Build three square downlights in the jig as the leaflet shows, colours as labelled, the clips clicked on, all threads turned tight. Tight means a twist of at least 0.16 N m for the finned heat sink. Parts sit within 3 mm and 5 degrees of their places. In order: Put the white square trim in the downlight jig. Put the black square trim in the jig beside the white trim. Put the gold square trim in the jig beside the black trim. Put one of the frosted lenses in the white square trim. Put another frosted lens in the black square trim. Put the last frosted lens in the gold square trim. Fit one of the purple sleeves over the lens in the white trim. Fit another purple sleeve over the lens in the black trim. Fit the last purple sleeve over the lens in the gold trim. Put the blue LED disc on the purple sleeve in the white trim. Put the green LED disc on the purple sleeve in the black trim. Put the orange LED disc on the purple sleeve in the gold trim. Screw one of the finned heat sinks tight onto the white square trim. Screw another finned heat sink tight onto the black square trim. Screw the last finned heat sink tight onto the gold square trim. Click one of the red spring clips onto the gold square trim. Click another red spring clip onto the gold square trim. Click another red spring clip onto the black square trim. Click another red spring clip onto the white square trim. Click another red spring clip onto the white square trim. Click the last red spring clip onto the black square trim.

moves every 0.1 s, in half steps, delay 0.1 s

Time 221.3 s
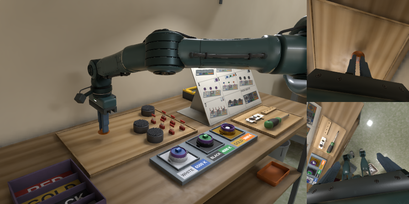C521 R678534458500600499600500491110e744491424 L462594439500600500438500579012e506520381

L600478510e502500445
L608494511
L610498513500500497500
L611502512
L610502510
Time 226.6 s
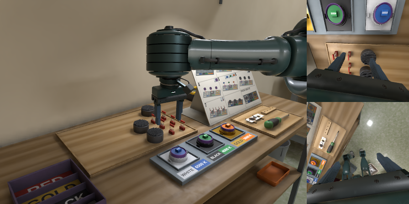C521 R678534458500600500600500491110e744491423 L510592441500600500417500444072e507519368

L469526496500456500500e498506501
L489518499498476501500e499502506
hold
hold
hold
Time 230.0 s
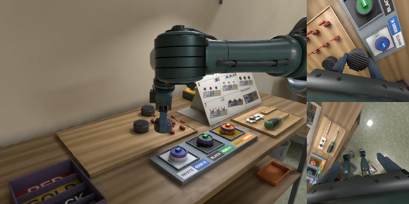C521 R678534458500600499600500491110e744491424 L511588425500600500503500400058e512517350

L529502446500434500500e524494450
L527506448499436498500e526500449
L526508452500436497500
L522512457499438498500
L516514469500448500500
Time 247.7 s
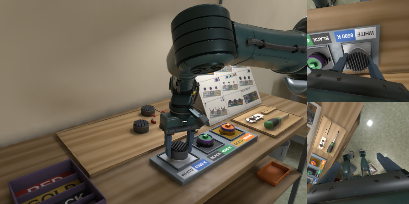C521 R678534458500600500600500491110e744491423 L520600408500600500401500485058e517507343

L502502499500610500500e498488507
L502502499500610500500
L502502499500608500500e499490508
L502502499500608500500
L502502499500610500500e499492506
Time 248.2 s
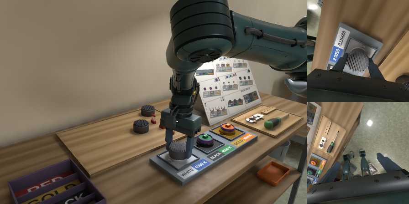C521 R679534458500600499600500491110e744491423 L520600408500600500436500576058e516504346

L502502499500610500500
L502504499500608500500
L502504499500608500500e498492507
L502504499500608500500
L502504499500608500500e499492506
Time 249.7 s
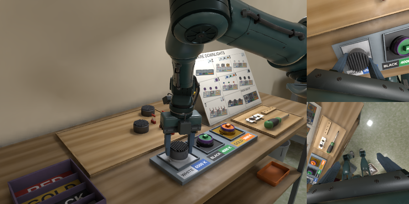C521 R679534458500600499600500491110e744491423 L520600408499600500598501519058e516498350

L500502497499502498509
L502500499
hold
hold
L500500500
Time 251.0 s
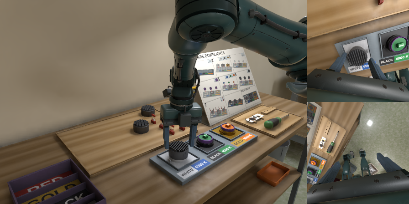C521 R679534458500600500600500491110e744491423 L519592410500600500598500519068e517497347

L476482585500420500500e464530561
L475496594500402500500
L473500595500398500500
L473502595500398500500
L475502594500398500500
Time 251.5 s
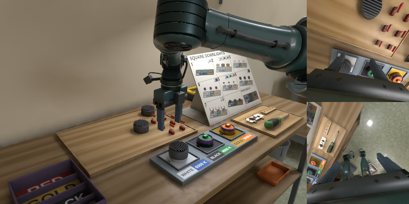C521 R678534458500600500600500491110e744491423 L513588434500600499557500582072e509506367

L475500594500398500500
L473500595500398500500
L473500595501398502500
L473500595501398502500
L473500595501398502500
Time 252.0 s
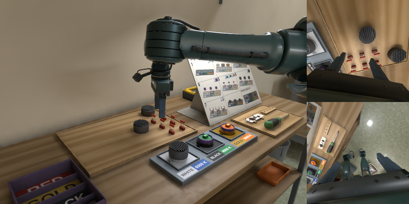C521 R678534458500600500600500491110e744491423 L506588460501600499465501594072e506519389

L473500595501398502500
L473502595501400502500
L472506594501400502500e534536595
L474518587501398502500e542526592
L477528574502400503500
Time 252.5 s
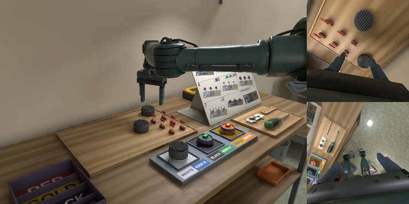C521 R679534458500600500600500491110e744491423 L499589485502600500403502526072e515530415

L485534545500416503500
L491532520500436503500
L495518507502464503500
L497506502
hold
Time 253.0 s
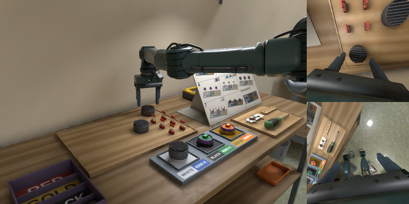C521 R678534458500600500600500491110e744491423 L497596494500600500405500468072e520534423

L500500500500500500500
L500500500
hold
L500502500
L500510497
L500518497
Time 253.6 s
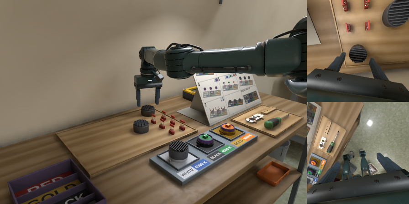C521 R679534458500600499600500491110e744491423 L497597494500600500405500467072e520534423

L500526497
L500532500500500500494
L500530500
L500526500
L500514500
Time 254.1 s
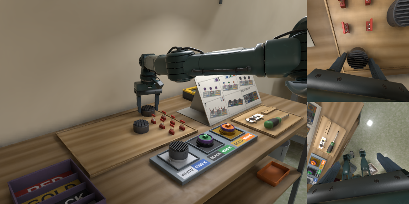C521 R678534458500600499600500491110e744491423 L497604494500600500405500467066e521537424

hold
L500500500
L500500500500500500487
hold
hold
hold
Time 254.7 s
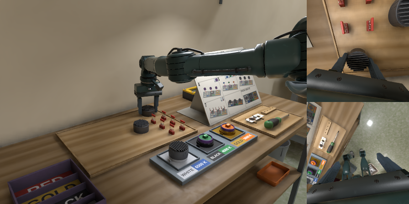C521 R678534458500600499600500491110e744491423 L497605494500600500405500467058e521537424

hold
L500500500500500500493
L500500500500500500504
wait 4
L500478500
L502454496500496500500
L515434480500476500500
L530428461500456500500
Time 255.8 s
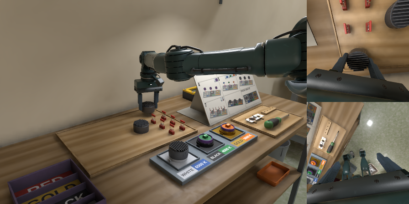C521 R678534458500600499600500491110e744491423 L497599493500600500407500464058e520535422

L546446436500446500500
L561472419500444497500
L569490410500444497500
L570498409499444496500
L572502407499444496500
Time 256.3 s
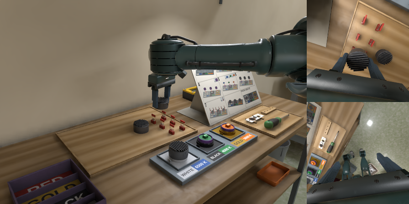C521 R678534458500600499600500491110e744491423 L513589471499600501439500420058e508523396

L570502409499442498500
L569500407499442498500
L569500407498444497500
L570500409499444496500
L569502410500444497500e505470445
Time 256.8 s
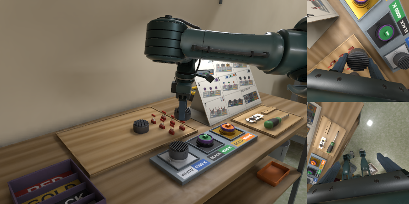C521 R678534458500600499600500491110e744491423 L532589447500600501488501401058e507512379

L565506415499444498500
L557512424499444498500
L542518444499452498500
L525520467499464498500
L512514486499480498500
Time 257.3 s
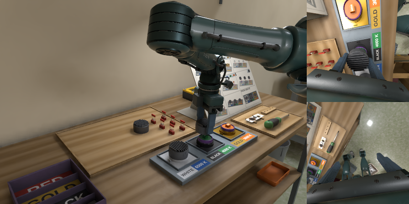C521 R679534458500600499600500491110e744491423 L545592429500600501533501406058e508507371

hold
hold
hold
L498504501
L498510501501502502500
L498522501
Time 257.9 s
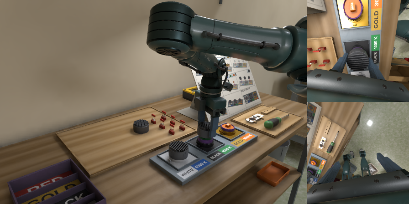C521 R678534458500600499600500491110e744491423 L545594429500600501535501406058e508507372

L500530500
L500524500
L500514500
L500506500
L500502500
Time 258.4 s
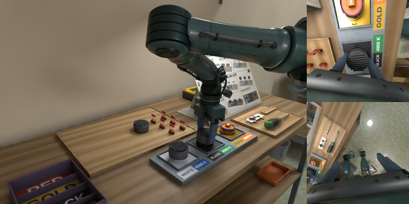C521 R679534458500600500600500491110e744491423 L545599429499600500535501406058e507509374

L500502500500500500500
hold
L500502500500508500500
L500502500500546500500
L500502500500586500500
L500502500501606502500
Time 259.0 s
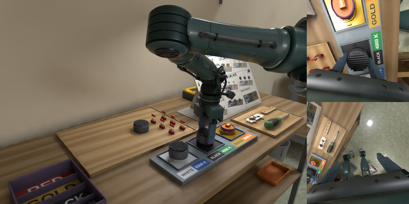C521 R679534458500600500600500491110e744491423 L545599429499600500503500400058e507508375

L500502500501612502500
L500502500500612500500
L500502500500612500500e499502496
L500502500500612500500
L500502500500612500500
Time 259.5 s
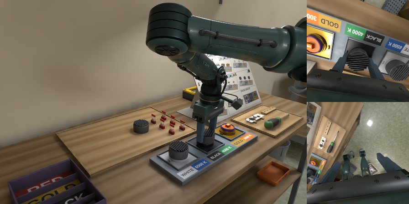C521 R679534458500600499600500491110e744491423 L545599429499600500416499446058e507508375

L500502500500612500500
L500502500500612500500
L500502500501612502500
L500502500501612502500
L500502500500612500500
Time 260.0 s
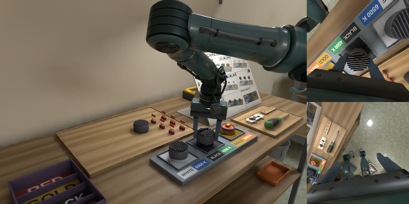C521 R679534458500600500600500491110e744491423 L545599429499600500407499536058e507507376

L500502500498612501500e498504501
L500502500501612502500
L500502500501612502500
L500502500501612502500
L500502500500612500500
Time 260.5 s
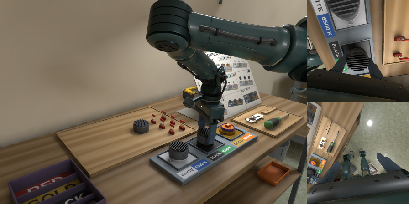C521 R679534458500600500600500491110e744491423 L545599429499600500494500600058e508506377

L500502500500612500500
L500502500501612502500
L500502500501610502500
L500502500500610500500e500500500
L500502500500612500500
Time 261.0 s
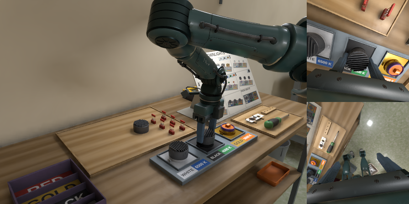C521 R679534458500600499600500491110e744491423 L545599429499600500583501556058e508505378

L500502500500612500500
L500502500500612500500
L500502500500602500500
L500502500500564500500
L499502498500524500500
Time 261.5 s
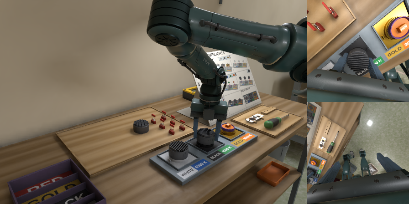C521 R679534458500600500600500491110e744491423 L545599429500600500596500472058e508503378

hold
hold
L500500500500500500500
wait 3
L500500500500500500510
L500500500500500500508
hold
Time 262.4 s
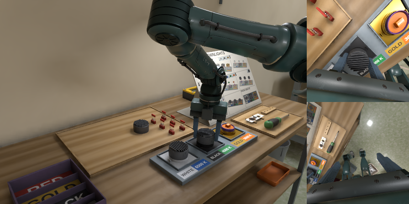C521 R678534458500600499600500491110e744491423 L545599429500600500595500467063e508503378

hold
L500500500500496500500
L500500500500462500500
L500502500500418500500
L500502500500396500500
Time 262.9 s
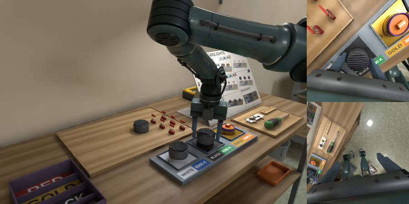C521 R678534458500600499600500491110e744491423 L545599429499600500599501487066e508503378

L500500500500392500500
L500500500500390500500
L500500500500390500500
L500500500502390499500
L500500500502390499500e499508493
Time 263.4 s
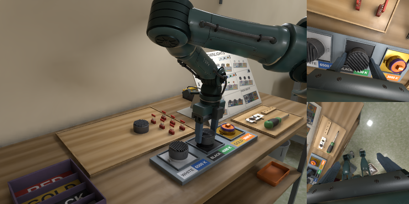C521 R679534458500600499600500491110e744491423 L545600429499600500563501578066e508504378

L500500500499390498500
L500500500499392498500
L500500500500390500500
L500500500500390500500
L500500500500390500500
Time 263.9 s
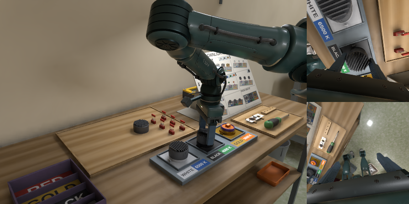C521 R679534458500600499600500491110e744491423 L545600429499600500466500594066e508505377

L498500501500390500500
L500500500500392500500
L499500498500392500500e498510491
L500500500500390500500
L500500500502390499500
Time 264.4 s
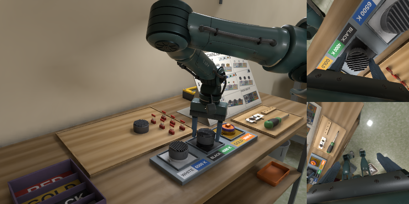C521 R678534458500600499600500491110e744491423 L545600429499600500402500520066e507507376

L500502500500390500500
L500500500500390500500
L500500500500390500500
L500500500500392500500
L500500500500392500500
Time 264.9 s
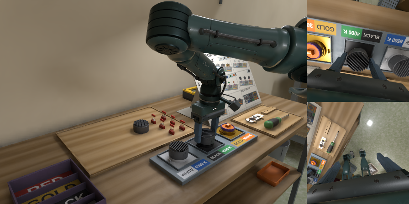C521 R678534458500600499600500491110e744491423 L545600429499600500433500426066e507507376

L500500500500390500500
L500500500500390500500
L500500500500394500500
L500500500500428500500e498508494
L500500500500470500500
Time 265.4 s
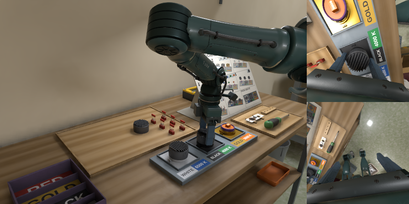C521 R679534458500600499600500491110e744491423 L545600429499600500524500403066e507508375

hold
L500500500500500500487
hold
hold
hold
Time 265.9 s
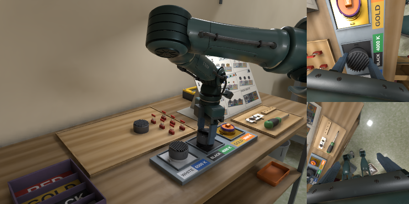C521 R679534458500600499600500491110e744491423 L545600429499600500531500405058e507509375

L500500500500504500500
L500500500500538500493
L500500500500580500504
L500500500500604500500
L500500500500610500500
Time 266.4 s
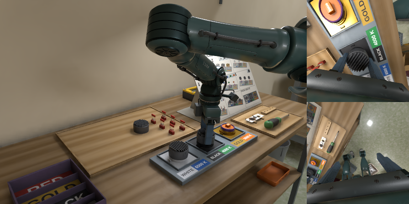C521 R679534458500600499600500491110e744491423 L545600429499600500481500402058e507508376

L500500500500610500500
L500500500500610500500
L500500500500612500500
L500500500500612500500e500502500
L500502500501610502500
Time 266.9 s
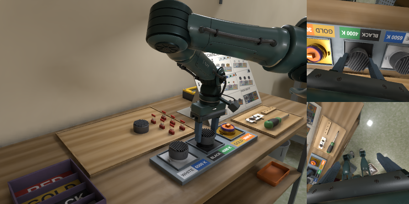C521 R679534458500600499600500491110e744491423 L545600429500600500406500467058e507507376

L500502500501610502500
L499502498500612503500
L499502498498612501500
L499502498500610503500
L499502498501610502500
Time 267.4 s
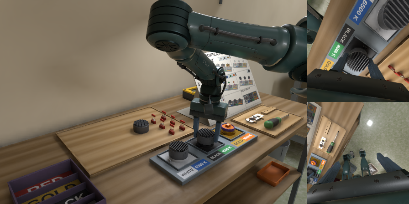C521 R679534458500600499600500491110e744491423 L545600429500600500423500564058e507506377

L497502500501610502500e500502497
L498502501500610503500
L500502500500612503500
L500502500501612502500
L500502500500612500500
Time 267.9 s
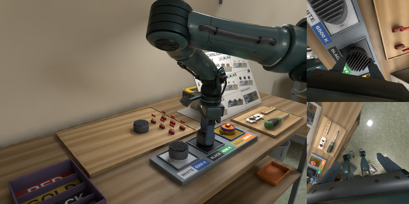C521 R679534458500600499600500491110e744491423 L545600429499600500516500599058e508505378

L498502501500610500500
L498502501500610500500
L498502501501612502500
L498502501501612502500
L500502500500610500500e500500500
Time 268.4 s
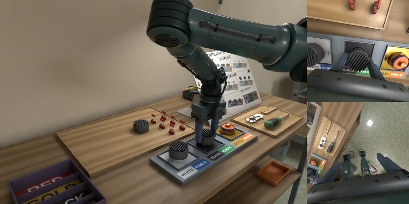C521 R679534458500600500600500491110e744491423 L545600429499600500593501536058e508504379

L500502500500610500500
L500502500500608500500
L500502500500574500500
L501502502500530500500
hold
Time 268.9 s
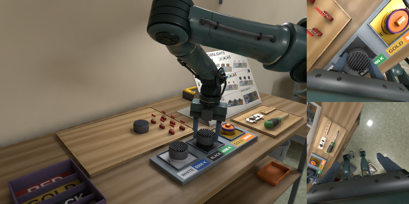C521 R679534458500600500600500491110e744491423 L545600429499600500593501464058e508503379

hold
L500502500500500500510
L500502500500500500508
hold
hold
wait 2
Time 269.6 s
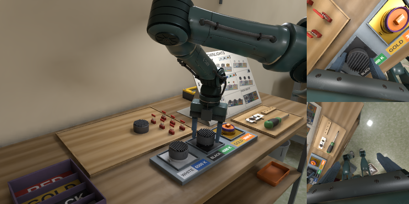C521 R678534458500600499600500491110e744491423 L545600429499600500593501463066e508503379

L500500500500496500500
L500500500500462500500
L500500500500420500500
L500500500502396499500
L500500500502390499500
